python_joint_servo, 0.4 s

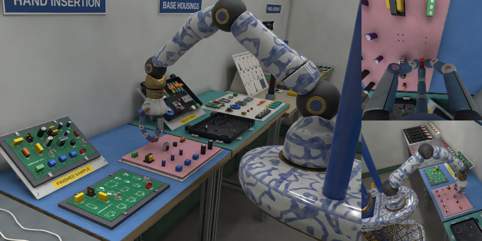R joints -14 47 -10 86 10 48 16, 589 68 43, 0 -1 -100, 96 -27 0, 8, tips 0 -12 147, 11 7 147, -10 6 147. Torso joints 510. Base. Camera -248 958 510, 60 -74 -31, -77 -64 5
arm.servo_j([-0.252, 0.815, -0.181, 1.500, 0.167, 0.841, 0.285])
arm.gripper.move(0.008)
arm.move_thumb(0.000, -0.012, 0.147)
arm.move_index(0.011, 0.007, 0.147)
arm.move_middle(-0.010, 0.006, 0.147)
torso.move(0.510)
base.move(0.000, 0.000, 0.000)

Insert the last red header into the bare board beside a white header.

arm.servo_j([-0.323, 0.715, -0.044, 1.637, 0.041, 0.788, -0.023])
arm.gripper.move(0.000)
arm.move_thumb(0.000, -0.007, 0.144)
arm.move_index(0.005, 0.003, 0.144)
arm.move_middle(-0.007, 0.004, 0.145)
